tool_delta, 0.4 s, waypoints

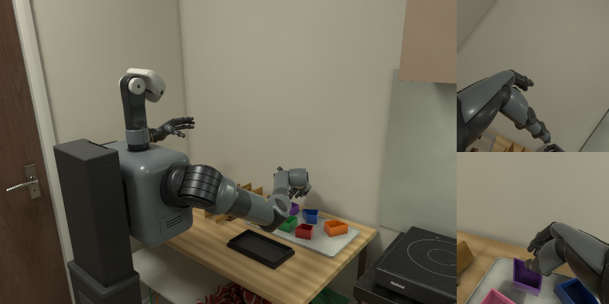R 266 713 1525, -30 86 41, 72 -8 69, 16, tips 17 31 123, 25 63 125, 6 63 125, -13 40 67. L -197 407 1603, 97 8 -23, -25 32 -92, 96, tips 17 13 122, 29 -106 123, 6 -107 125, -18 -107 121. Base. Camera 795, -1 31 95, 100 3 0

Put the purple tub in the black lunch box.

R481497531499500502501t500501500i500499500m500499500r500500500 L500500499 B500500500
